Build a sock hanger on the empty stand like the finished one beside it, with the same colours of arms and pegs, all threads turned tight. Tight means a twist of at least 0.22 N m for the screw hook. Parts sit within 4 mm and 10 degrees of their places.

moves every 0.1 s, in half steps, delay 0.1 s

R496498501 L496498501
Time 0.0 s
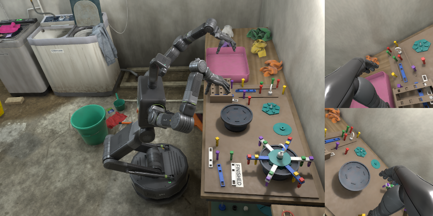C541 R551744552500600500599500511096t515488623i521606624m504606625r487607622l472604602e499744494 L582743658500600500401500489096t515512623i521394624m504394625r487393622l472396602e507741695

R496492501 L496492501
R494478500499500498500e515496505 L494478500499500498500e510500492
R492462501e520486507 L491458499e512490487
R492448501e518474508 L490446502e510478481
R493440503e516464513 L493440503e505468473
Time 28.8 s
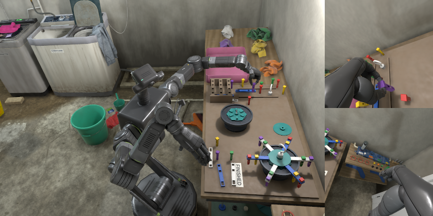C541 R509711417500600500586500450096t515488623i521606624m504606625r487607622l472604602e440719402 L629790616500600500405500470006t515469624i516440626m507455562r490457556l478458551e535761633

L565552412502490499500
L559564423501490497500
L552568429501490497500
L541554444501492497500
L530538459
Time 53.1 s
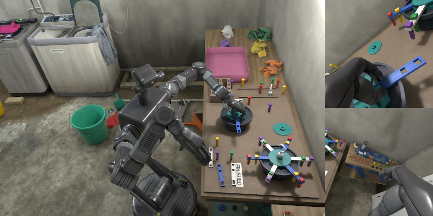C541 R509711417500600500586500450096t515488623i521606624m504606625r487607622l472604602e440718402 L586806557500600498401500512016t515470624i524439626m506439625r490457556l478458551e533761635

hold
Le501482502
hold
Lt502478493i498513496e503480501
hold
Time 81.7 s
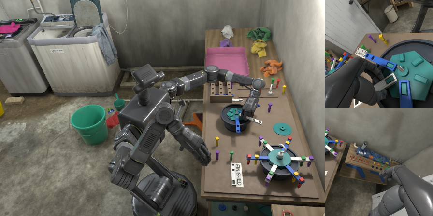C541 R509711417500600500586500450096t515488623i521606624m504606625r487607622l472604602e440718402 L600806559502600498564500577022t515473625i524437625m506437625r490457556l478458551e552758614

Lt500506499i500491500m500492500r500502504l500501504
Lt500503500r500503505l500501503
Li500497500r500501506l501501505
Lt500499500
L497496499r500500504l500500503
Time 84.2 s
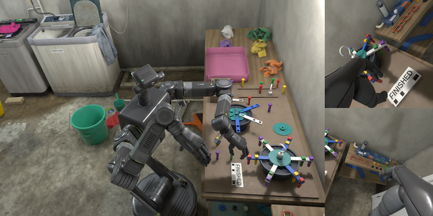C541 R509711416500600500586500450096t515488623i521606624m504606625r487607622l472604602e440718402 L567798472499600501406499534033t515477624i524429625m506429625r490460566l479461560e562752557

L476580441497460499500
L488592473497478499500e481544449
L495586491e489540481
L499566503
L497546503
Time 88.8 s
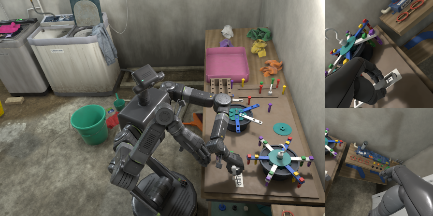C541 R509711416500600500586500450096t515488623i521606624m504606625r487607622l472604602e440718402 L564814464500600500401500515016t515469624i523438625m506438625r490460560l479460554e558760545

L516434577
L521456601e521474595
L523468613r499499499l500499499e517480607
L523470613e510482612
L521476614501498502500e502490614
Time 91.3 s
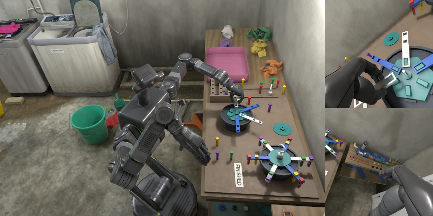C541 R509711417500600500586500450096t515488623i521606624m504606625r487607622l472604602e440718402 L589799587500600500401500512016t515469624i524438625m507439625r490458556l478458551e512750648

L499510498
L499502498
hold
hold
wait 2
L499498496
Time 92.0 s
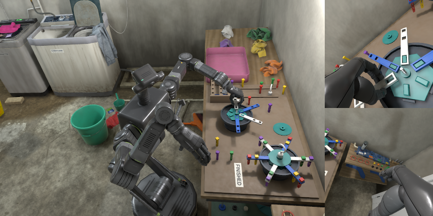C541 R509711417500600500586500450096t515488623i521606624m504606625r487607622l472604602e440718402 L589802586500600501401500512016t515469624i524438625m507439625r490458556l478458551e512750648

L498498494
hold
hold
hold
L501500497504502499500
L503502497506502498500
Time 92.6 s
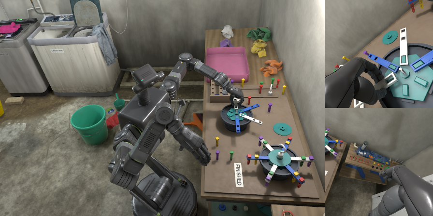C541 R509711417500600500586500450096t515488623i521606624m504606625r487607622l472604602e440718402 L589802586500600501401500512016t515469624i524438625m507439625r490458556l478458551e512750648

L503506497
L499508498
L499510498
L499510498
L499510498
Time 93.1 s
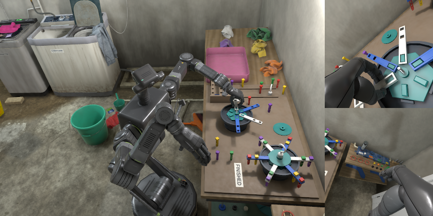C541 R509711417500600500586500450096t515488623i521606624m504606625r487607622l472604602e440718402 L590805586501600503401500513016t515469624i524438625m507438625r490458556l478458551e514750648

L499510498
hold
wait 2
Lt501490497i499504499m499507497
Lt500501500i500501500m500501500
Li500499500m500499500
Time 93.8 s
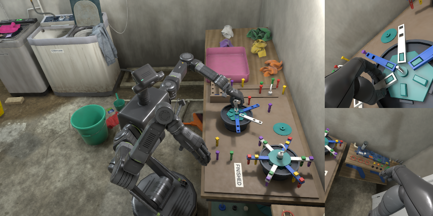C541 R509711417500600500586500450096t515488623i521606624m504606625r487607622l472604602e440718402 L590806586501600503401500513017t515470624i523438625m506438625r490458556l478458551e514750648

Lt500501500i500498500m500498500
Lt500501500i500497500m500497500
Lt500502500i500497500m500497500
Lt500506500i500493500m500493500r500500503l500500502
Lt500505500i500492500r500501504l500501503
Li500493500r500503504l501502506
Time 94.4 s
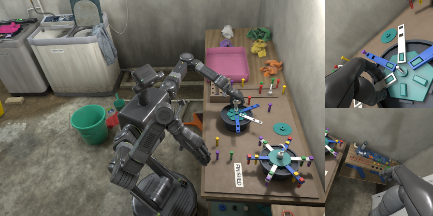C541 R509711417500600500586500450096t515488623i521606624m504606625r487607622l472604602e440718402 L590806586501600503401500513028t515476625i523432625m507432625r490458558l478459552e514750648

Li500495500r500501505
Ll500500503
L499496498r500500504l500500502
L499484498i500500501r500500502l500500502
L499464498i500503500r500500502
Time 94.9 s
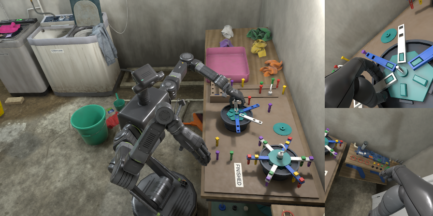C541 R509711417500600500586500450096t515488623i521606624m504606625r487607622l472604602e440718402 L590806586501600503401500513035t515478625i523426625m507429625r490459564l478460557e514750648

L499454498
L499458498r500500501
L499472498
L499484498
L499492498
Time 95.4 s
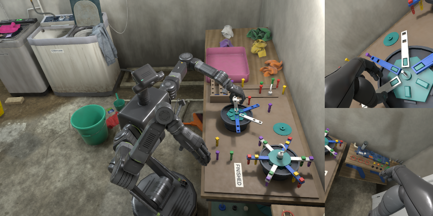C541 R509711417500600500586500450096t515488623i521606624m504606625r487607622l472604602e440718402 L589798586501600503401500513034t515478625i523429625m507429625r490460566l478460559e513750648

hold
hold
L499496498
R497490499e503494501 L500488500e500484500
R496474500e505480502 L500472500e498460501
R496456500e504464505 L497456499e498442501
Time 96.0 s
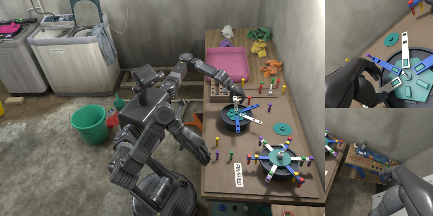C541 R509711417500600500586500450096t515488623i521606624m504606625r487607622l472604602e440718402 L589796586501600503401500513034t515478625i523429625m507429625r490460566l478460559e513749648

R497444499e505454507 L497444499e500436500
R499444498e505452507 L499444498e500436500
R501452497e501456504 L502450499e500442500
R501456497e499458503 L501456497e500444500
R501456497e501458502 L499456498e500446500
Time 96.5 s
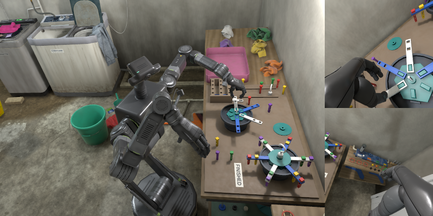C541 R509698417500600500586500450096t515488623i521606624m504606625r487607622l472604602e441707404 L589784586501600503401500513034t515478625i523429625m507429625r490460566l478460559e513734648

R501456497e501456502 L499454498e500444500
R501456497e500456500 L499454498e500442500
R500462496e497460499 L499460498e501440497
R499474496e497472497 L499474498e501448497
Le501468497
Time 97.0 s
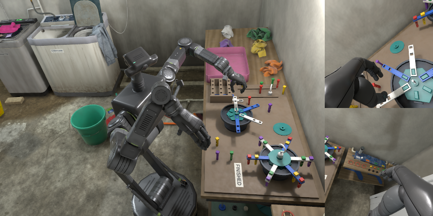C541 R509687417500600500587500450096t515488623i521606624m504606625r487607622l472604602e441696404 L589773586501600503401500513034t515478625i523429625m507429625r490460566l478460559e513720648

R499498498
hold
hold
hold
hold
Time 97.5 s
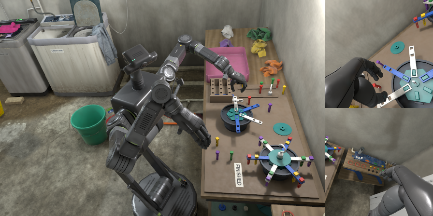C541 R509686417500600500586500450096t515488623i521606624m504606625r487607622l472604602e441695404 L590772586501600503401500513034t515478625i523429625m507429625r490460566l478460559e514716647

B498503499
B495509498
B491517496
B488524494
B484531492
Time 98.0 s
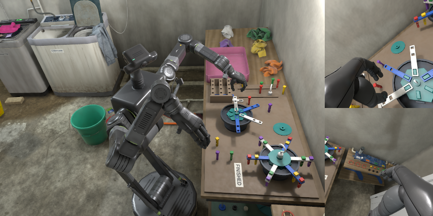C541 R508687420500600501586500449096t515488623i521606624m504606625r487607622l472604602e440695411 L590772588501600503401500514034t515478625i523429625m507429625r490460566l478460559e515716654

B480538490
L500498504 B477545488
B474550487
B472554486
B470558485
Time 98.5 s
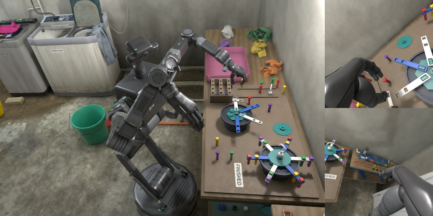C541 R505686444500600500584500446096t515488623i521606624m504606625r487607622l472604602e436695438 L594772609501600503402500518034t515478625i523429625m507429625r490460566l478460559e522716678

B469561484
B468562484
B468563484
B467564484
B467563484
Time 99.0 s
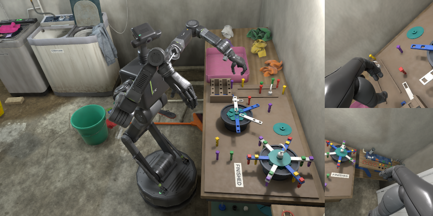C541 R503686475500600500581500441096t515488623i521606624m504606625r487607622l472604602e434695468 L600772634501600503403500523034t515478625i523429625m507429625r490460566l478460559e531716704

B468562484
B470559485
B472555486
B474551487
B477546488
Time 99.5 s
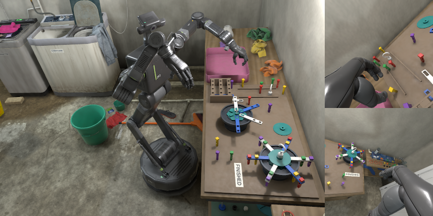C541 R502686508500600500578500437096t515488623i521606624m504606625r487607622l472604602e433695505 L608772662501600503404500528034t515478625i523429625m507429625r490460566l478460559e543716734

B480539490
B483533491
B486526493
B490519495
B494510498
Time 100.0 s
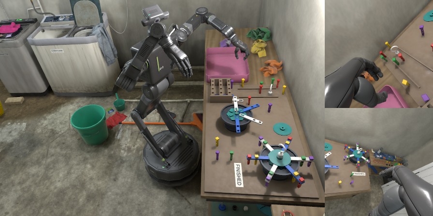C541 R503686529500600500575500434096t515488623i521606624m504606625r487607622l472604602e433695528 L615772678501600503405500532034t515478625i523429625m507429625r490460566l478460559e552716753

hold
hold
hold
hold
hold
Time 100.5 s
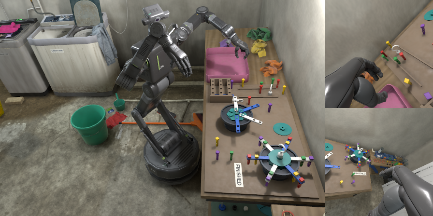C541 R503687530500600500575500434096t515488623i521606624m504606625r487607622l472604602e433695531 L615772679501600503405500532034t515478625i523429625m507429625r490460566l478460559e553716756

hold
hold
hold
hold
L493516475500518500500
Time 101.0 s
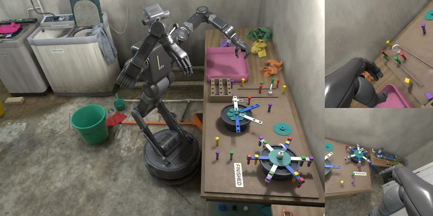C541 R503686531500600500575500434096t515488623i521606624m504606625r487607622l472604602e434695531 L615772680501600503405500532034t515478625i523429625m507429625r490460566l478460559e553716756

L489538453500538500500
L484560434500556500500
L482568423498564501500
L480574418498568501500
L479574416498570501500l500501501
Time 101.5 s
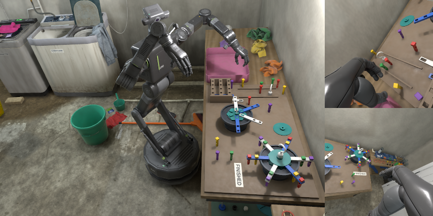C541 R503686531500600500575500434096t515488623i521606624m504606625r487607622l472604602e433695531 L613782669502600502422500562034t515478625i523429625m507429625r490460566l478460559e558721752

L479572416498570501500
L479572416498570501500
L479574416500570500500
L479574416500570500500
L479572416500570500500
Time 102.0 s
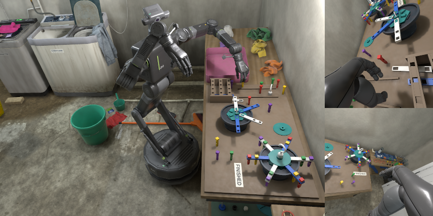C541 R503686531500600500575500434096t515488623i521606624m504606625r487607622l472604602e433695531 L607803646501600500476500597034t515478625i523429625m507429625r490460566l478461560e571743736

L481570420500568500500
L483562432500558500500
L487552449500544500500
L491540469499526498500
L493528488499512498500e502512478
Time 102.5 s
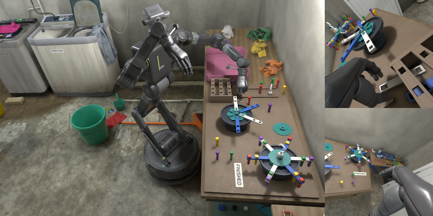C541 R503686530500600500575500434096t515488623i521606624m504606625r487607622l472604602e433695531 L604820628499600500525500597034t515478625i523429625m507429625r490460566l478461560e575758716

hold
L499502503
hold
hold
hold
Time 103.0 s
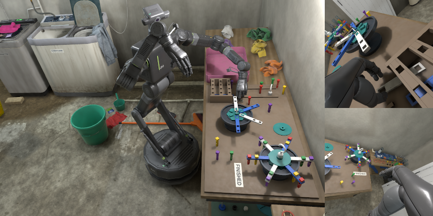C541 R503686531500600500575500434096t515488623i521606624m504606625r487607622l472604602e433695531 L603823628500600500527500596034t515478625i523429625m507429625r490460566l478461560e575758715

hold
hold
L499496503
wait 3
L497516503500502500500
L498532505
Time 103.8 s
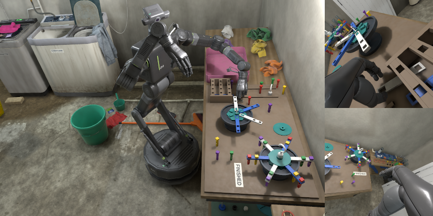C541 R503686530500600500575500434096t515488623i521606624m504606625r487607622l472604602e433695531 L603822628500600500527500596034t515478625i523429625m507429625r490460566l478461560e575758715

L498536505
L499524503
L498512501
L498506501
hold
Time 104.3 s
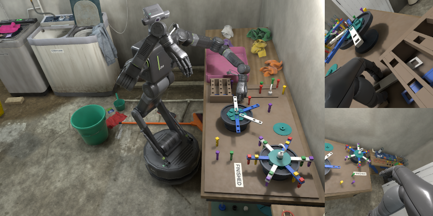C541 R503686530500600500575500434096t515488623i521606624m504606625r487607622l472604602e433695531 L603829628500600500528500596034t515478625i523429625m507429625r490460566l478461560e574761714

hold
hold
Lt500494500i500504500m500505500
L498498501
Li500504500m500505500
Lt500495500i500504500m500506500
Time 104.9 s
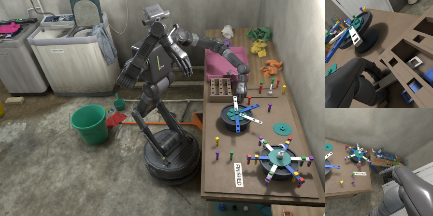C541 R503686530500600500575500434096t515488623i521606624m504606625r487607622l472604602e433695531 L603830628500600500528500596025t515473625i523432625m507434625r490460566l478461560e574761714

Lt500495500i500504500m500505500
Lt500495500i500504500m500506500
Lt500500499i500504500m500501499
Lt500500499i500504500
Lt501492498i500501499m500504498l501500499
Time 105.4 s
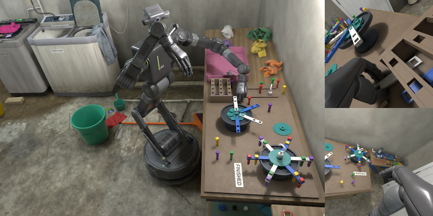C541 R503686530500600500575500434096t515488623i521606624m504606625r487607622l472604602e433695531 L603830628500600500528500596020t515472625i524438625m507438625r490460566l478461560e574761714

Lt502483496i499503499m499508498r500500498l501499498
Lt502475492i499507497m499511496r500500497l501500497
Lt502476492i499510497m499512495l501500497
L498494501r500500497l501500497
L498484501t502478493m499513495r500500497
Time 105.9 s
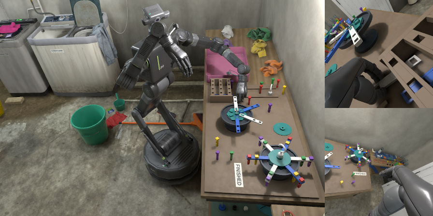C541 R503686530500600500575500434096t515488623i521606624m504606625r487607622l472604602e433695531 L603830628500600500528500596016t515469624i524437625m506438626r490460563l479461557e574761714

L504476505i498510497l500500498
L512476510r500500497l500500498
L526484522
L540490532m500512494r500499497l500499498
L549496539
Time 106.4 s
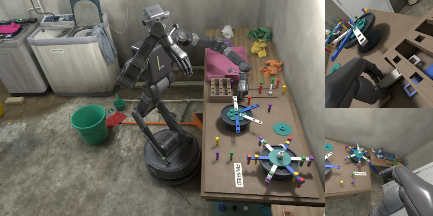C541 R503686530500600500575500434096t515488623i521606624m504606625r487607622l472604602e433695531 L608826632500600500528500596016t515469625i523437625m506439626r490460559l479461553e575759715

L552498542
L551498541t501478492r499499498l500499499
L552496542
L544482537
L532458529r500498499l500499499
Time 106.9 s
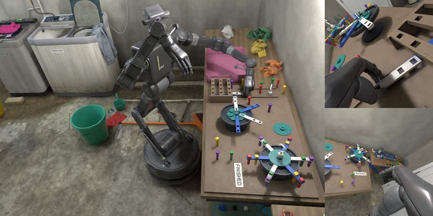C541 R503686531500600500575500434096t515488623i521606624m504606625r487607622l472604602e433695531 L621825642500600500528500596016t515469625i523437625m507439625r490458556l478459552e576759714

L516428513e510464515
L503400503e512454521
L484396480500496500500
L465412451500488500500
L450434425501482502500
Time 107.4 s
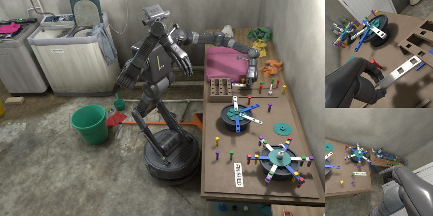C541 R503686531500600500575500434096t515488623i521606624m504606625r487607622l472604602e433695531 L621804640500600500525500597016t515469625i523437625m507439625r490457556l478458551e577750718

L444448412501478502500
L439456405500476500500
L436468402500476500500
L436476402498476501500e514498456
L436480402498476501500e513502448
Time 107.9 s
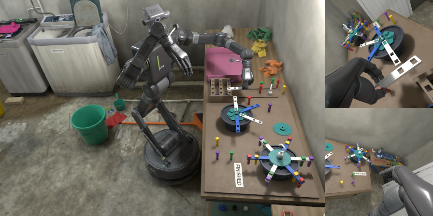C541 R503686530500600500575500434096t515488623i521606624m504606625r487607622l472604602e433695531 L608795619500600501507499600016t515469625i523437625m507439625r490457556l478458551e579749714

L436482402497474499500
L435484400500474500500
L437484400500474500500
L438482402500476500500
L436484402498476501500
